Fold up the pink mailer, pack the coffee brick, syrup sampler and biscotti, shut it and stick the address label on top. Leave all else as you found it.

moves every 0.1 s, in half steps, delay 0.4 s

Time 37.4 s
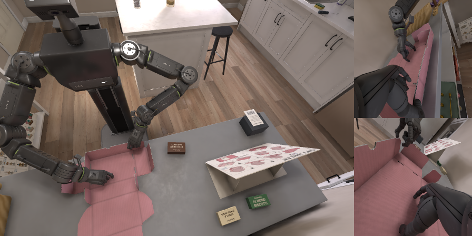C557 R423714300500600500600500505044t512501603i513578603m505537562r492534555l482533549e334659327 L458706342498600497547504588028t513489591i513433591m505464562r492466555l482468550e523646414

Ri499503500
hold
Rt499496500
Ri499504500 L499500498
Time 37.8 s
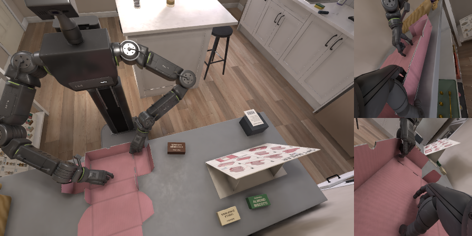C557 R423715299500600500600500505044t512500602i513578603m505537562r492533555l482533550e334659327 L458715340498600497547504588028t513489591i513433591m505464562r492466555l482468550e521649412

L498502496
hold
Rt499496499
Ri499505499
Rt500496499
hold
Rt501498500
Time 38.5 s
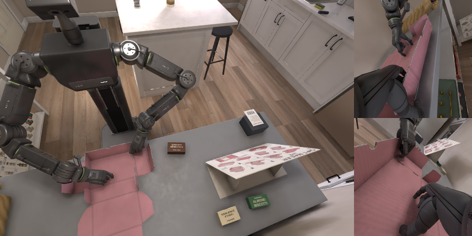C557 R423715300500600500600500505044t512500602i513578603m505537562r492533555l482533550e334659327 L458715340499600496547504588028t513489591i513433591m505464562r492466555l482468550e521649411

Rt499499500i498505500 L504502491500506500500
Rt499500500 L515504477502516499500
Rt498501500 L517502460502526499500t501503501i500497501
Rt498501500 L514496448500534500500t500504501
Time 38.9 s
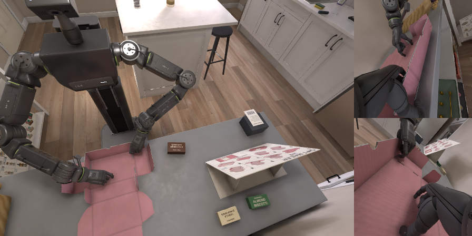C557 R423715299501600500600499505046t511499601i513579603m505537562r492533555l482533550e334659328 L458715340499600496547504588028t513489591i513433591m505464562r492466555l482468550e521649411

Rt498502500 L501492445501540502500t499505503i499495504
L492488446499544503500t499506504i499496504
Rt499503500 L479484450497546504500t500505504i500497503
L469482453496546505500t500504503
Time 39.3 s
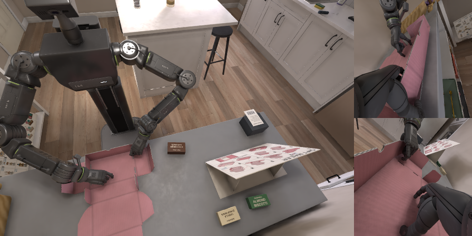C557 R423715300501600500600499505045t511500601i512580603m505537562r492533555l482533550e334659328 L460716336499600497556503583030t514490591i513432592m505464562r492466555l482468550e521648409

Ri499504500 L460480462495544507500t499506505i500497504
L453480470493542508500t499505505
L449482479494536510500t499505505i500495506
L445484486495530512500t499502504i500496504
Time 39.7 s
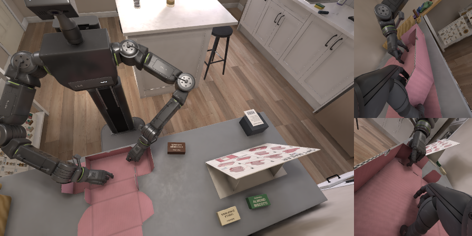C557 R423715300501600500600499505045t511500601i512580603m505537562r492533555l482533550e334659328 L458714327496600497575505566039t513497595i512427596m505464562r492466555l482468550e519644399

L444488491495524512500t499500504i500496505e479514473
L443492498495520512500t500498504i500497504e481512476
L442496505496514509500t502495502
Ri498503500 L443500512t504495502
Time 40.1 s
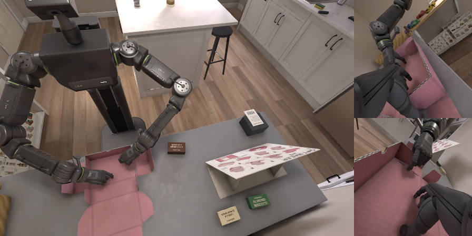C557 R422715299501600500600499505045t511501601i513580603m505537562r492533555l482533550e334659328 L450710322491599495588510546049t512504601i512422601m505464562r492466555l482468550e516645391

L446504517t502496500
Ri499503499 L452506525
Ri499503499 L465506523
hold
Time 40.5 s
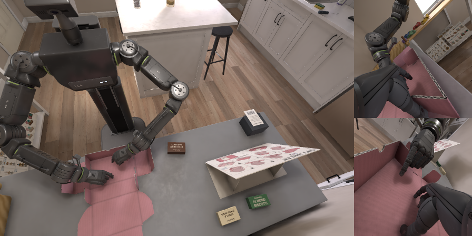C557 R422715299501600500600499505045t511501601i513580603m505537562r492533555l482533550e334659328 L440709322484599494592517536050t512502605i512417606m505464562r492466555l482468550e512647387

Ri499502500 L492500506t501500500
hold
Ri499501500 L500500500t501501500
Rt498502500
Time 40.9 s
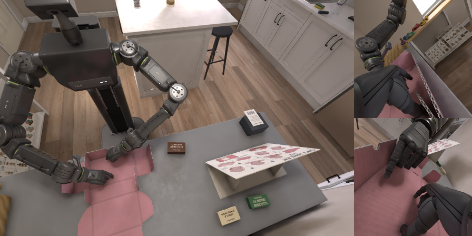C557 R422715299501600500600499505045t511501601i513581603m505537562r492533555l482533550e334659328 L432710326484598494592517535047t513500605i512418606m505464562r492466555l482468550e511648385

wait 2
Lt500501500
hold
Ri498500500
Lt501501500
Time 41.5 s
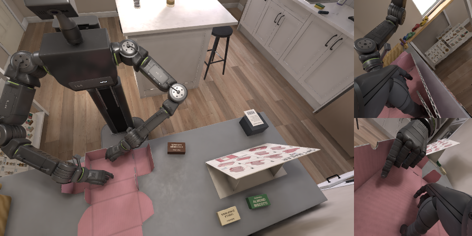C557 R423715299501600500600499505045t511501601i513581603m505537562r492533555l482533550e334659328 L431710326484598494592518535048t513501605i512418606m505464562r492466555l482468550e510648385

hold
Rt499503500
hold
Lt501501500
Ri499499501 L503502501
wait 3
L498500492499498498500t500499499
L497498486501498497500t500496500i500503500
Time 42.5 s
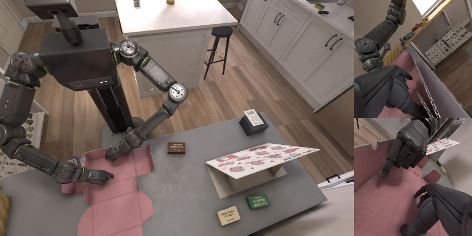C557 R422715299500600500600500505044t511501601i512581603m505537562r492533555l482533550e334659328 L432710326484598494592518535050t513503605i512418606m505464562r492466555l482468550e510648385

L496496479501496497500t500485501i500513502m500500499r500500499l501499499
L495494478503496496500t501473500i501526501m500500497r500500497l501500498
Ri499499501 L493492479t502467496i502532498
Ri499498500 L499488480501496497500t502480496i502520498m500500497l501500498
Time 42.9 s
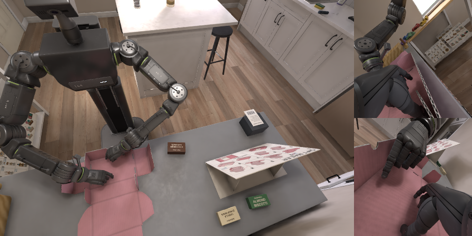C557 R423715299501600500600499505044t511502601i512580603m505537562r492533555l482533550e334659328 L432710326484599494592517536049t513503604i512418606m505464562r492466555l482468550e510648385

L512470489t502489496i502511497m500500497r499500498l501500498
L529448496t501496497i501505498r499500498
L546432498501500497500t498530500i498469499m500500504r500500504l499500503e528458519
L562430493501502497500t498528497i498474492e531456525
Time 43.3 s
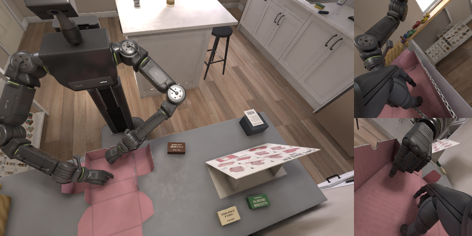C557 R423715299501600500600499505044t511502601i513580603m505537562r492533555l482533550e334659328 L431709322486599495591515538007t513475603i514446606m505464559r492466552l483467548e509647382

L583446477503506494500t498518489i498483486r500500504
L599464460504510491500t500500488
L605480441502510490500t500492492i500507493
R499514503 L598488429498510488500t501491497i501508498
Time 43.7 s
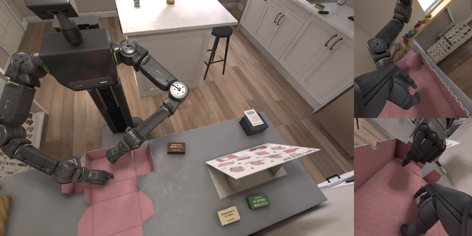C557 R423715299500600500600500505044t511502601i513580603m505537562r492533555l482533550e334659328 L436700321487599494591514539017t514481603i514439606m505464559r492466553l482467548e511643383

R500504509500502500500 L580496416487508484500t500495499i501505499l501500499
R502492517500504500500 L561502405479506482500t500499500i500501500l501500500e470494455
R506488533i500498501 L548508401473504478500t500499500i500502500
R510486549t501499501e495494498 L539514406470502477500
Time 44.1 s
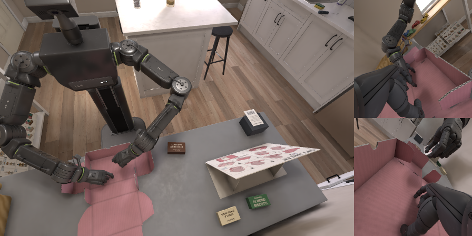C557 R423715299500600500600500505044t511502601i513580603m505537562r492533555l482533550e334659328 L452694314492600496594509534026t513487591i513434592m505464562r492466555l482467550e514639385

R513490561t502496501i501501500 L528532432477502482500i500502500
R513496561 L516550460486500489500t500494498i501507498m500500499r500500499l500500499
R510506546t502497500 L507546483t500499500i500500501m500500501r500501500l499500500
R506516529 Li500499500r500501500l499500500
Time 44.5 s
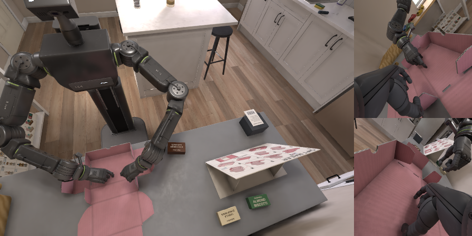C557 R424714302500600500600500503041t510504601i512578603m505537562r492533555l482533550e333659328 L463695297501599485595503530020t513484591i514438591m505464562r492466555l482467550e509638379

R502522512t501499500 Lm500500501r500500501l500500501
R500524504 L496502502l501500500
R497522504t499500501
Ri501501500
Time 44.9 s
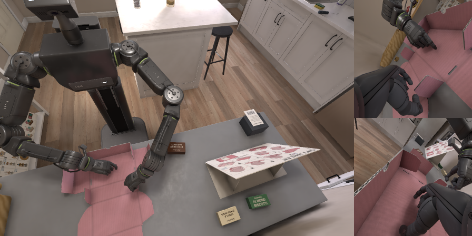C557 R426714311500600500600500503045t512500602i512579603m505537562r492533555l482533550e332659328 L466701290507597477596500529015t513480590i514442591m505464562r492466555l482467550e504642374

hold
hold
Ri502502500
hold
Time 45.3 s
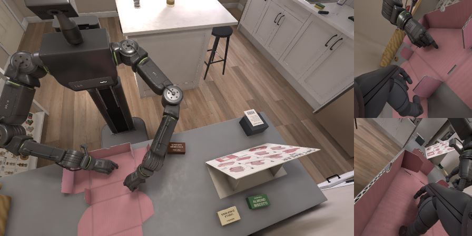C557 R426715312500600499600500503046t511499602i511579603m505537562r492533555l482533550e332660329 L466702290507597477596500529018t513482590i514439591m505464563r492466556l482467550e504642374

Rt500501499
hold
Ri502502501 L500498500
Ri502502501
R499522503 L500498500
R499522503
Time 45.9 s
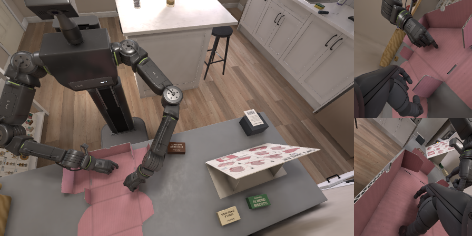C557 R426715312500600499600500503046t512499602i512579602m505537562r492533555l482533550e333660328 L466702290507597477596500529018t513482590i514439591m505464563r492466556l482467550e504643374

Ri502502501
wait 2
Rt499502500 L502516499t501495500i500504501
L502530499
Rt498503500 L503528501i501505500
Rt498504501i503502500 L503516501i501505500
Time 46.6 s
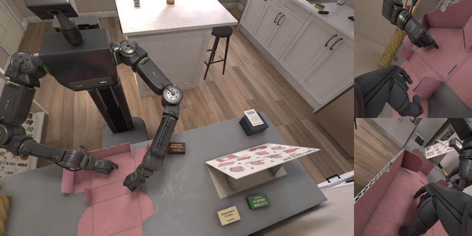C557 R426715312501600499600499503046t512499601i512579603m505537562r492533555l482533550e332660329 L466702290507597477596500529018t513482590i514439591m505464563r492466556l482467550e504642374

Rt497504501 Lt500499500i501505500
Ri503502500 Lt500499500i500505500
Rt497505500 Lt500498500i500505500
Lt500497500i500505500
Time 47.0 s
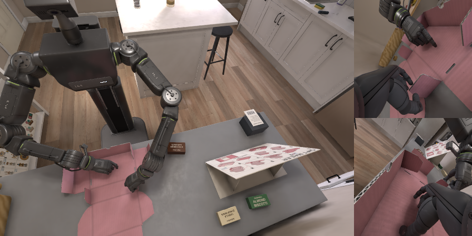C557 R426715312501600499600499503046t512499601i512579603m505537562r492533555l482533550e332660329 L466705290507597477596500529012t514477591i514443592m505464563r492466556l482467550e503644373

Lt500496500i500505500
Ri502501500 Li501505500
Lt500497500i501505500
Lt500497500i501505499
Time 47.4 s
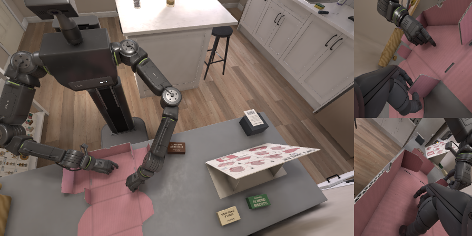C557 R426715312500600499600500503046t512500602i513580603m505537562r492533555l482533550e332660329 L466706290507597477596500529007t514476591i515449592m505464563r492466556l482467550e503645374

R501522502502498499500 Lt500496500
Ri502500501 Lt500499499i500501499
Lt501496497i501504497m500500498r500500498l500500499
Ri502499501 Lt501492495i501508495m500500497l500500498
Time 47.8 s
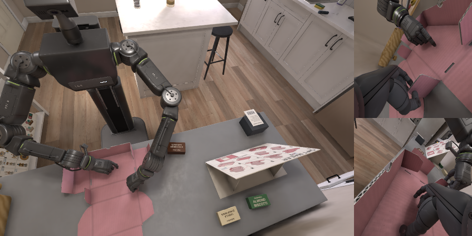C557 R426715312500600499600500503046t512500602i513581603m505537562r492533555l482533550e332660329 L466706290507597477596500529001t514472591i516454592m505464563r492466556l482467550e503645374

Lt502489494i502510494r500500497
L501500502i501509494m500500497l501500498
L497490515497502499500t501487494i501510493m500500497r500500498l501500498
Ri501499500 L491480531t502489495i502509494r500500498
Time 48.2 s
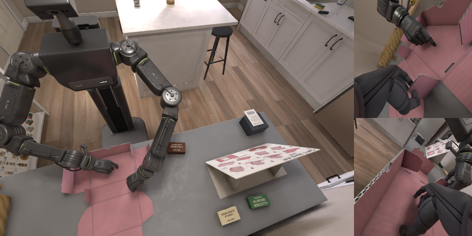C557 R426715312500600500600500503046t512500602i513581603m505537562r492533555l482533550e332660329 L466706290507597477596500529000t514471590i516457591m505464563r492466556l482467550e503645374

Rt497504500 L487476545495500498500t501492497i501507496m500500497r500500498l500500498
L485478553495500498500t502491495i502508494r500500498l500500498
Ri500498501 L483486558495500498500t502490494i502510493m500500497r500500498e539478541
Ri500498501 L481492559495500498500t502488493i502511492r500500498l500500498
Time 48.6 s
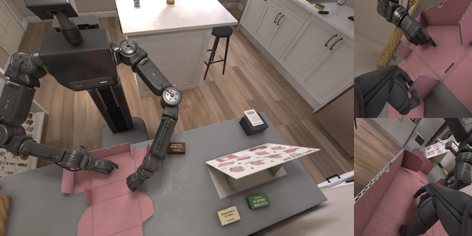C557 R426715312500600500600500503046t512500602i513581603m505537562r492533555l482533550e332660329 L466705290507597476596500529000t514470590i517458591m505463559r492466553l483467547e503644374

L479502560496500500500t503487493i503512491m500500498r500500498l500499498
L481512559496500500500t503487492i503513490m500499498r500499498
Ri500498501 L482522557496502500500
L483530554495502498500l500499499
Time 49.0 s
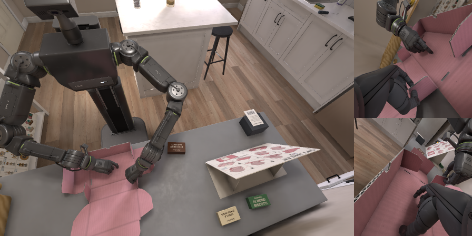C557 R426715312500600500600500503046t512500602i514580603m505537562r492533555l482533550e333660328 L464701298509596473596500529000t514470591i516458592m505463556r492467550l482467545e510641381

L486534543
L490536532497500499500r499499499
Ri500498500 L494534519
L498532510
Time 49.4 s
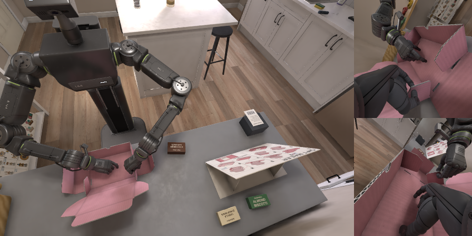C557 R426715312500600500600500503046t512500602i513580603m505537562r492533555l482533550e333660328 L461702308509595469596500529000t514469590i516458592m505462553r492466548l482466543e515640387

Ri500497500 L501524502
Rt498503500 L503518496
hold
hold
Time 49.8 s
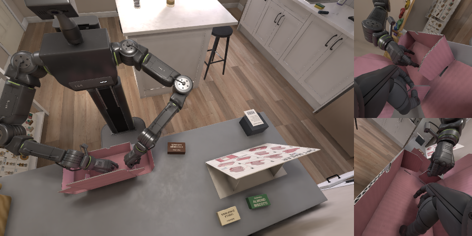C557 R426715312500600500600500503045t511500602i513580603m505537562r492533555l482533550e333660328 L459707314510594467596500529000t515470590i516458591m505462553r491465547l482465543e516642391

R488486495t501503498i501495497
R479452490t502506493i501491490
R469424487496498497500t503510488i501488489
R461418491492498497500t502512497i500491500m500500499r500500499l500500499
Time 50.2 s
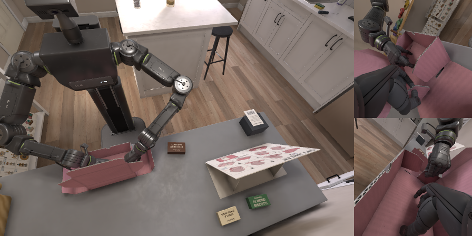C557 R426715312499600500600501503046t510500602i512580603m505537562r492533555l482533550e333660328 L458708315510594467596500529000t515470590i516458591m505462553r491465547l482465543e516642391

R461434495479492495500t500498499i499500499m499500500r500500501l501500500
R463456499469488493500t500499498i500499498m499500500
R464474501461484493500t500497496i500501495m500500501r500500501l500500501e450478512
R462482501458484493500t500501496i500499497
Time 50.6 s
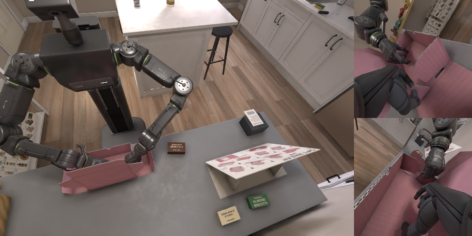C557 R423709311500600499600500504034t512506597i513570594m505537562r492533555l482533550e329657328 L459709314509594467596501529000t515470589i516459590m505462553r491465547l482465543e516642391

R462486500456484493500t500502498i500502500
R460486501458484493500t500509498i501493498m500500498r500501498l500500499
R460488501458484493500t500501499i500500499m500500499r500501500l501500500
R460488501455484492500
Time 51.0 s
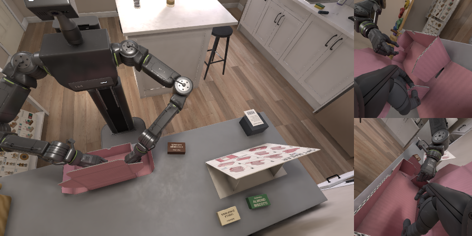C557 R417700310503599484600498509030t513509593i513568592m505537562r492533556l482533550e320653329 L459709314510594467596501529000t515470590i516458590m505462553r491465547l482465543e516642391

R459490499455484492500t500497500m500500501r500500501
R459490499458484493500i500501501
R470492500470488495500
Lt501486494i503512492r500499500
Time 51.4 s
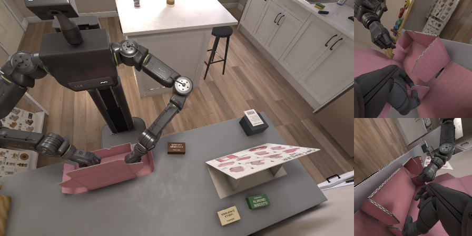C557 R411697309510591460598498519023t513514591i513564591m505537562r492534555l482533550e311650333 L459709314509594467596501529000t515470590i516459590m505462553r491465547l482465543e516642391

hold
hold
hold
Rt500499501i500501502
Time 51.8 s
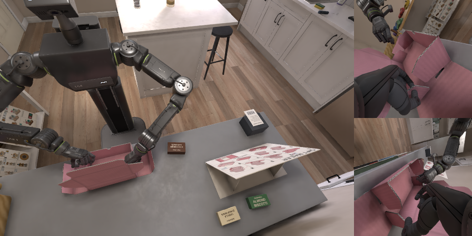C557 R404695308518578440596499528028t513511591i513568591m505537562r492534556l483533550e302649339 L459709314510594467596501529000t515470590i516459591m505462553r491465547l482465543e516642391

Rt501496506i500506507m500501509r500499504l500500501
Rt502489512i502514512m499508527r499499519l500498511
Rt499483512i503517511m498531540r497522542l499507531
Rt500483507i504513506m498550533r497546543l496534539
Rt500489501m499546517r498555527l493553526
Rt500495499i502503499m500524503l495546508
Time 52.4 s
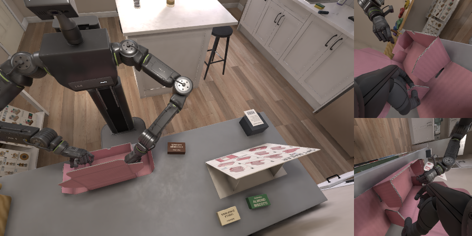C557 R404694308519577439596500529030t513510592i513569594m505537564r492534556l483533550e302649340 L459709314510594467596501529000t515470590i516458591m505462553r491464547l482465543e516642391

Rt499498499m500510499r501516498l498525496
Rr501507499l500509496
Rm500503500r500503499l500505497
hold
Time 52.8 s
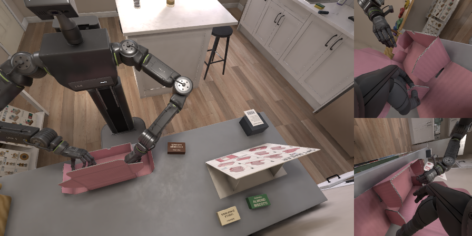C557 R404694308519577439596500529079t513492604i517587605m503580606r489571604l479560592e302649340 L459709314510594467596501529000t515470590i516458591m505462553r491464547l482465543e516642391

hold
hold
hold
hold
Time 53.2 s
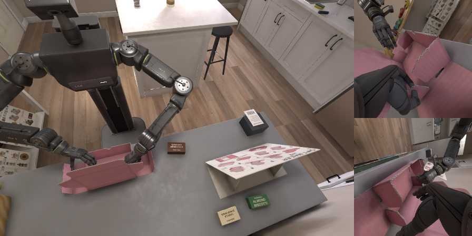C557 R404694308519577439596500529080t512490603i517586605m503590605r489590602l477585587e302649340 L459709314510594467596501529000t515470590i516458591m505462553r491464547l482465543e516642391

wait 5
R499510498497500499500t500509501i500498500m500497500r500496500l500496502
R497520495492500497500t500514501i500492500m500491500r500490500l500492504
R496526493489500497500t500517501i500490500m500488500r500487500l500489505
R495528494487500496500t500514501m500488500r500487500l500489503
R495528494487500496500t500507500i500492499m500488500r500488500l500495501
R496528493487500497500t500501500i500501500m500496500r500495500l500498500
R498526492490500498500t500507500i500497500r500497500l500500499
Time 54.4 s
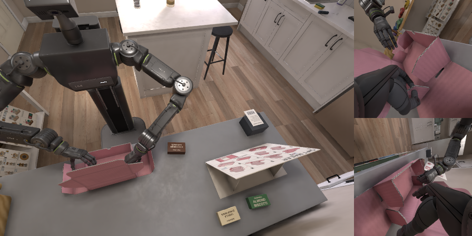C557 R404696307519576437596500529075t513497604i517583606m503587605r489586602l477582589e302650340 L459709314510594467596501529000t515470590i516458591m505462553r491464547l482465543e516642391

R500524491492500497500t500502500i500498500m500498500r500498500l500498500
R502520490m500495500
R504520491495500498500i500495500r500498500
R504518491t500506500i500497500m500499500
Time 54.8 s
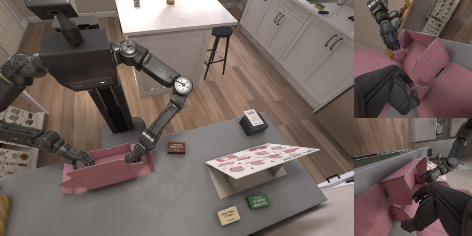C557 R403700306521570432596500529051t513509604i517573605m503573605r489571602l477572592e301653343 L459709314510594467596501529000t515470590i516458591m505462553r491464547l482465543e516642391

R506520490495500498500t501515498i500493499m500498499
R505518488t500501500i500499500m500499500
R505518488t500494500
R504520491497500499500
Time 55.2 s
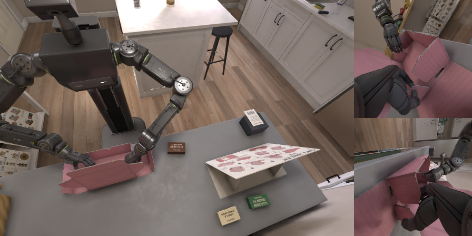C557 R403704304522567429596500529046t512511604i517571605m503569605r489569602l477571592e302656344 L459709314510594467596501529000t515470590i516458591m505462553r491464547l482465543e516642391

R505522493
R505524497497500499500
R504524498
R503522494
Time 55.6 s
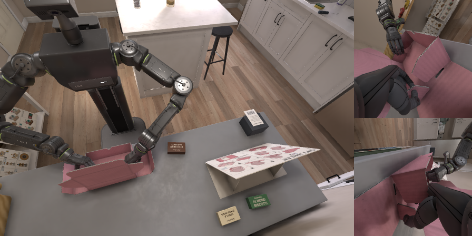C557 R404707302522565428596500529039t513516604i517567605m503568605r489569602l477570592e303658344 L459709314510594467596501529000t515470590i516458591m505462553r491464547l482465543e516642391

R503520489
R505520484 Li503513491
R505518484i500497500m500497500r500497500l500497500
R502516490492506502500t500501500i500492500m500492500r500492500l500492500
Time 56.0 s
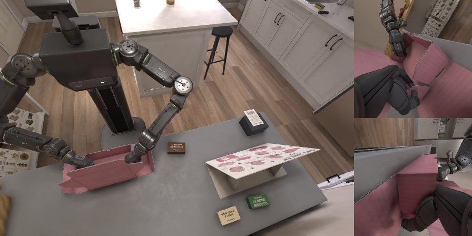C557 R405711301523565427596500529045t513511604i517568605m503568605r489569602l477570592e305661344 L459709314510594467596501529000t515470590i516458591m505462553r491464547l482465543e516642391

R497512499490512507500i500488500m500488500r500488500l500488500
R495512503488516511500t500506500i500499500m500501500r500496500l500496500
R496512505488518511500t501513499i500500499m500503499
Rt501519497i500499499m500503499
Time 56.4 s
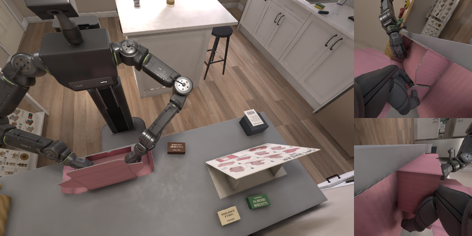C557 R406712298522567429596500529045t513510604i517568605m503568605r489568602l477570592e307660342 L459709314509594467596501529000t514470590i516458591m505462553r491464547l482465543e516642391

R497510504490508503500t501520496i500494499m500498499
Rt501518495i500491498m500494499r500499500
Rt501513496i500490498m500492499r500494500l500494500
Rt501509497i500492498m500492499r500492500l500492500
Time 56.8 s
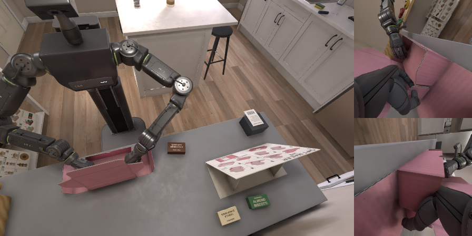C557 R406713298512567427597507522035t513514604i517561605m503563605r489561602l477562592e309663343 L459709314509594467596501529000t514470590i516458591m505462553r491464547l482465543e516642391

Rt501507498i500494499m500494499r500493500l500492500
Rt501507498i500496499m500495499r500494500l500495500
Rt501508498i500496500m500496500r500496500l500496500
Ri500496499r500496500l500497500
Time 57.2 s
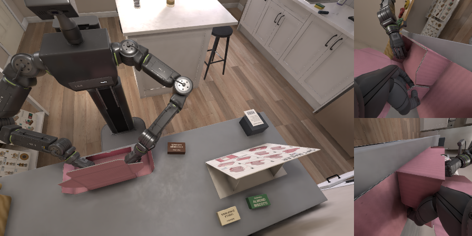C557 R405713298508567426598509519008t514534600i517553603m503559604r489560602l477562592e309664343 L459709314509594467596501529000t514470590i516458591m505462553r491464547l482465543e516642391

Rt501509497i500495499m500497500r500497500l500497500
Rt501510496i500494498m500497500r500497500l500497500
Ri500493498r500497500l500497500
Rr500498500
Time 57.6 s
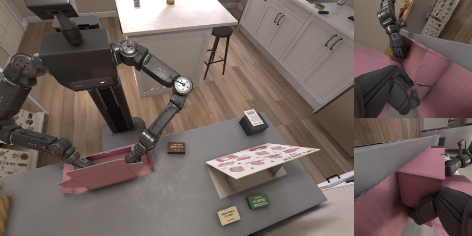C557 R405713298508567426598509519001t514536600i517548603m503551603r489552602l477554592e309664343 L459709314509594467596501529000t514470590i516458591m505462553r491464547l482465543e516642391

hold
hold
L502500499
L502494499t500490496i502510493
L502492499t500497499i501504498
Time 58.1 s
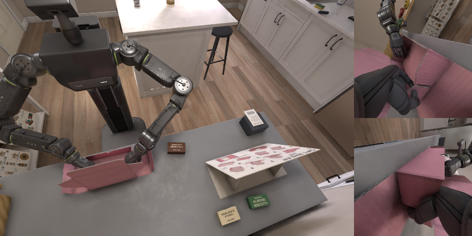C557 R405713298508567426598509519000t514536601i518548604m503549604r489548602l477549592e309664343 L459709314509594467596501529000t514470590i516458591m505462553r491464547l482465543e516642391

L502494499t500501500i500499500
Rt501510496 Lt500502500
Lt500503500i499498500
Lt500503500i500498500
Lt500506501i499493500m500500501r500501501l500500501
